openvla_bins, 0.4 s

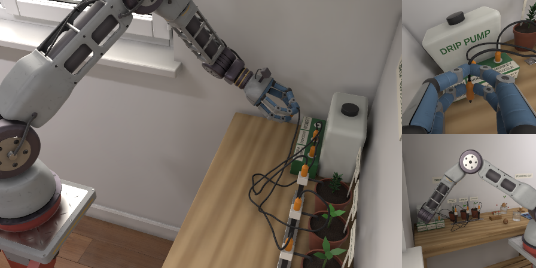R 257 -64 1162, 82 57 -5, -52 72 -46, 0, tips 19 -3 144, 18 5 145, -18 12 145, -18 -11 145. Base. Camera 809, 0 -77 -63

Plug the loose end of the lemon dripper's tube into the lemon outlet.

164 114 133 64 118 54 0 128 128 128 128 128 128 128 128 128 128 128 128 128 128 128
